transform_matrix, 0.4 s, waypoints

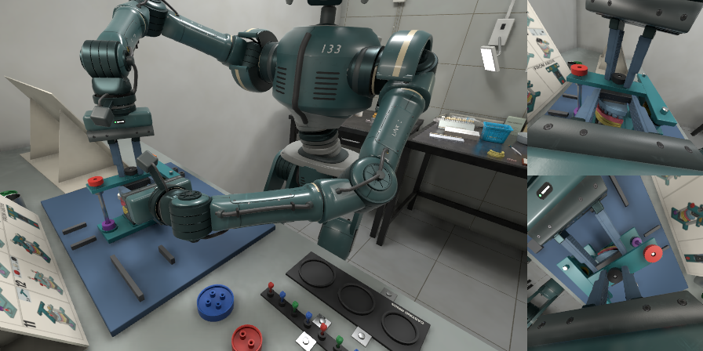R 518 -173 998, 0 0 -100, 88 -47 0, 24. L 522 -145 966, -13 -98 -17, -99 14 -1, 51. Base. Camera 759 342 1249, -72 -52 -46, -60 80 3
right matrix: 0.473 0.881 0.001 0.518 0.881 -0.473 0.000 -0.173 0.001 0.001 -1.000 0.998; gripper: 0.024
left matrix: -0.029 -0.991 -0.133 0.522 -0.170 0.136 -0.976 -0.145 0.985 -0.006 -0.173 0.966; gripper: 0.051
base: 0.000 0.000 0.000

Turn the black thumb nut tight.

right matrix: 0.471 0.882 0.000 0.518 0.882 -0.471 0.001 -0.173 0.001 0.000 -1.000 0.999; gripper: 0.038
left matrix: -0.026 -0.992 -0.122 0.522 -0.173 0.125 -0.977 -0.145 0.985 -0.005 -0.175 0.966; gripper: 0.042
